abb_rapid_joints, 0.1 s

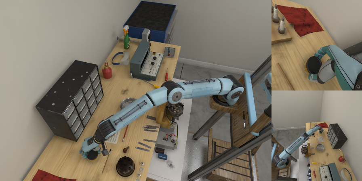R joints -35 71 20 39 -37 38 28, 899 521 43, 0 1 -100, 87 50 1, 59, tips 15 9 124, 24 83 125, 6 83 125, -10 43 55, -22 41 51. Torso joints 661. Camera 533 839 1038, 21 -64 -74, -95 -31 -1
MoveAbsJ [-34.7,70.6,19.7,39.0,-36.6,37.7,27.9], vmax, fine, tool0;
g_MoveTo 58.6;
Set_thumb [14.9,9.4,124.4];
Set_index [24.3,82.9,125.0];
Set_middle [6.5,83.0,124.6];
Set_ring [-10.0,43.3,55.4];
Set_little [-21.7,41.5,50.7];
Set_torso [661.2];

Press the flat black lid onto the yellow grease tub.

MoveAbsJ [-34.7,71.2,19.6,39.0,-36.6,37.6,27.9], vmax, fine, tool0;
g_MoveTo 43.6;
Set_thumb [17.0,25.2,122.8];
Set_index [22.8,74.7,124.5];
Set_middle [6.5,75.2,123.5];
Set_ring [-10.1,43.6,55.2];
Set_little [-21.3,41.5,50.7];
